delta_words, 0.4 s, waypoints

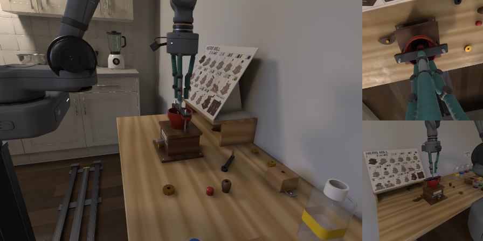R 5 169 687, 1 100 0, 76 0 -65, 22. Base. Camera 381, 1 36 93, 100 -4 0

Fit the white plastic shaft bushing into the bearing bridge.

R right 1 down 21 away 1 tipaway 0 close 22 B500500500
